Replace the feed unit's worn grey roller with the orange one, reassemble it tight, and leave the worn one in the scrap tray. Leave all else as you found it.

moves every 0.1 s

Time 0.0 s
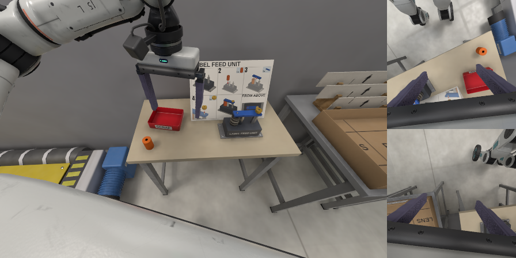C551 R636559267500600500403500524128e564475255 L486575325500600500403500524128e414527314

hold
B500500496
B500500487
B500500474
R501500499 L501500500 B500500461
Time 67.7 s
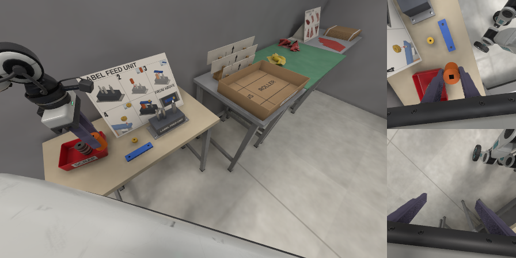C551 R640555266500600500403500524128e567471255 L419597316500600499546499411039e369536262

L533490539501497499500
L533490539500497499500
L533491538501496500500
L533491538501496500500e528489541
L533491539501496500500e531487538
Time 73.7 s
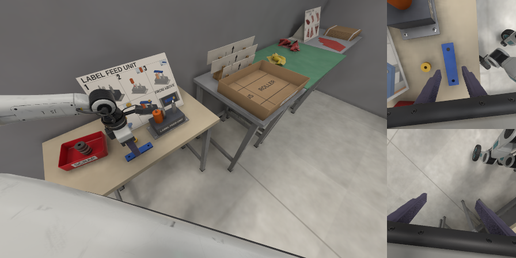C551 R640555266500600500403500524128e567471255 L437630324500600500563500422055e379539283

L500515500
L500517500
L500515500
L500509500
hold
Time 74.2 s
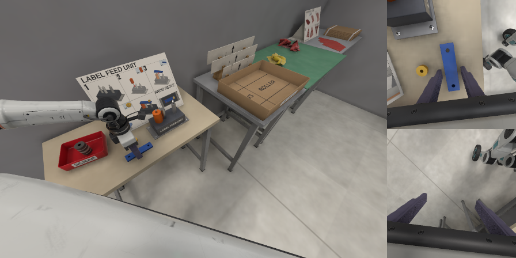C551 R640555266500600500403500524128e567471255 L437637324500600499563500422049e380541285

hold
L500500500500500500460
L500500500500500500460
L500500500500500500469
hold
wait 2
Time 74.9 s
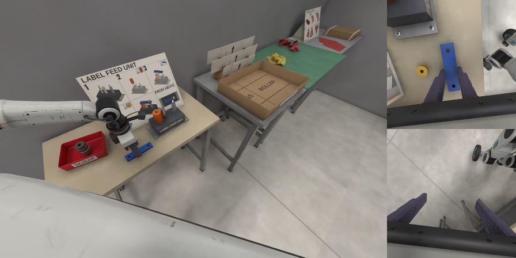C551 R640555266500600500403500524128e567471255 L437637324500600500563500422031e380542285

L500490500
L500478500
L500465500
L501456500
L500451500
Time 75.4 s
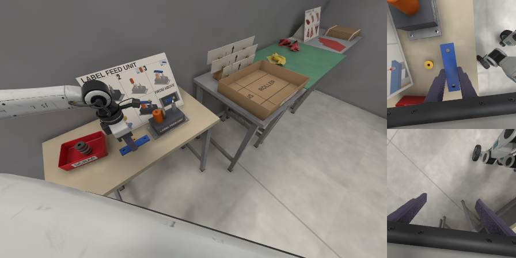C551 R640555266500600500403500524128e567471255 L437623324500600500563500422031e378538282

L501450500
L503451504
L507455511e506487509
L515465522e515485522
L521476532
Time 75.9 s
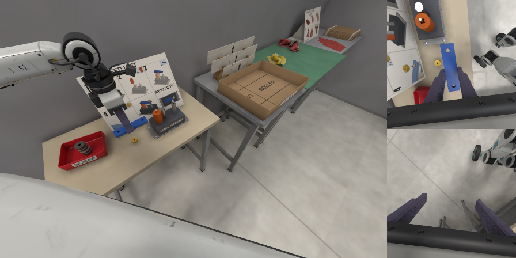C551 R641551264500600500403500525128e569467254 L443593330500600500562500421031e382527286

L525487538
L528495542
L529498543
L528499543
L528500543
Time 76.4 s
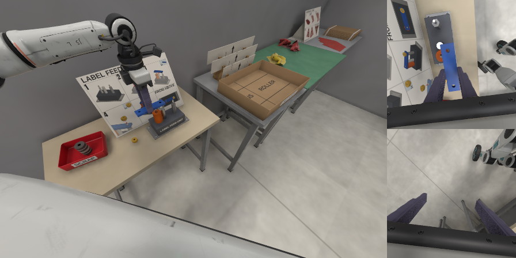C551 R641551264500600500403500525128e568467254 L459589354500600498562499421031e401525305

L527500541
L522503534
L516508525
L509513515
L503515506
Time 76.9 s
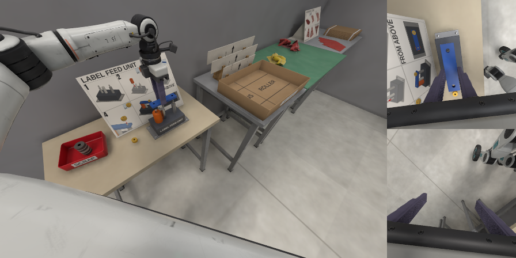C551 R641551264500600500403500525128e568467254 L469593368500600499562499421031e417526314

L500510502
hold
hold
hold
L499503500
L499506499
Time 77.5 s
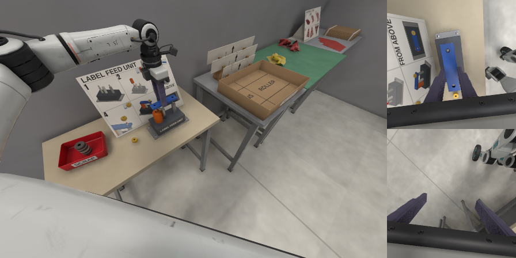C551 R641551264500600500403500525128e568467254 L469595368500600500562500421031e417527314

L500508499
L500509500
L500509500e500500500
L500508500
L501507500
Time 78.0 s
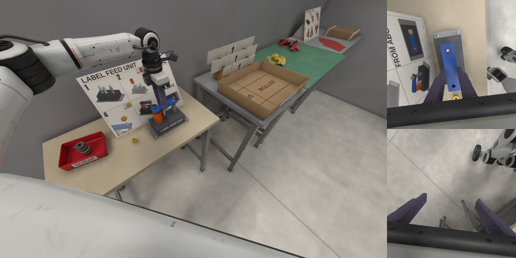C551 R640555266500600500403500524128e567471255 L466605368500600500563500422031e415533313

L500508500
hold
L500501500
hold
hold
L500501500500500500521
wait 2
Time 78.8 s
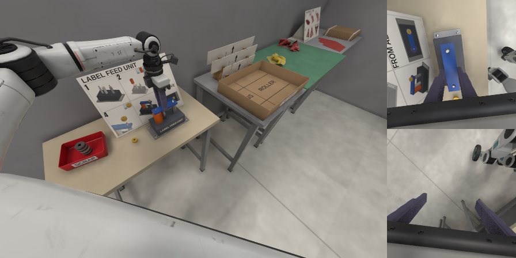C551 R640555266500600500403500524128e567472255 L466607368500600500563500422031e415534314

hold
hold
hold
L500494500
L500483500
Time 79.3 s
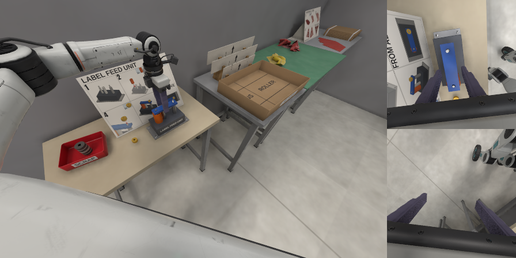C551 R640555266500600500403500524128e567472255 L466607368500600499563500422052e415534314

L497477497500495500500
L491477493500488500500
L482485487500483500500
L474495481500482500500
L470502477500482500500
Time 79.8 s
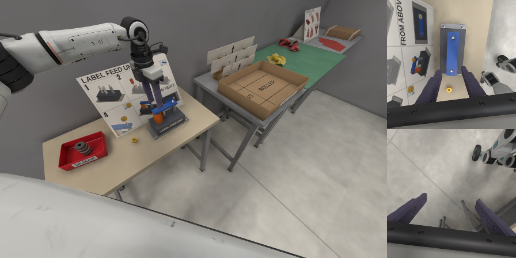C551 R640555266500600500403500524128e567472255 L459597363500600500579500438052e406530309

L470503477500481500500
L470503477499481500500
L470503477499482500500
L470504477499482500500
L470507477499482500500
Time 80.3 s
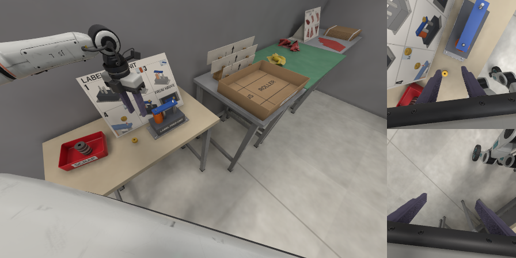C551 R640555266500600500403500524128e567472255 L442599350500600501595500470052e389532296

L473513479499482500500
L476521482500482500500
L482528487500482500500
L489534492499481500500
L494537495499481500500
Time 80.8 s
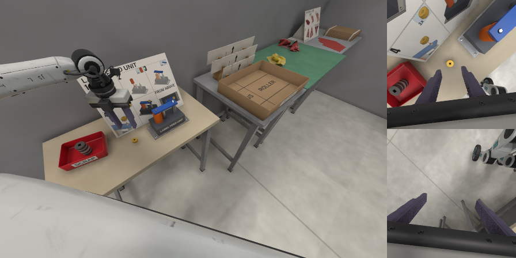C551 R640555266500600500403500524128e567472255 L431610341501600501600499502052e380536286

L497538498500482501500e501505503
L500534500500482500500
L501526501501482500500
L500518500501486500500
L500508500500494500500
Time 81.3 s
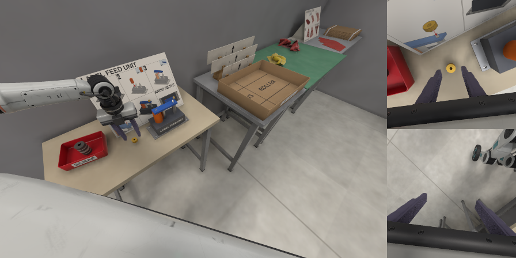C551 R641550264500600500403500525128e568467254 L432624341500600500593500537052e383534288

hold
hold
hold
L499505500500494500492
L498510500500488500500
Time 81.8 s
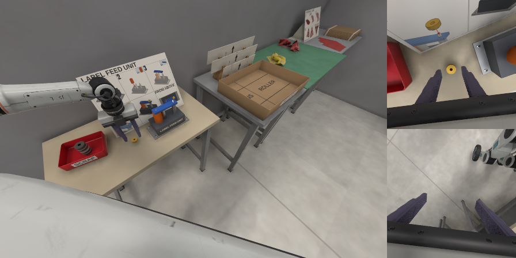C551 R641551264500600500403500525128e568467254 L432625341500600500590500544052e383535288

L499513500500487500500
L500512501500487500500
L500512500500486500500
L500510500501487500500
L500506500501493500500
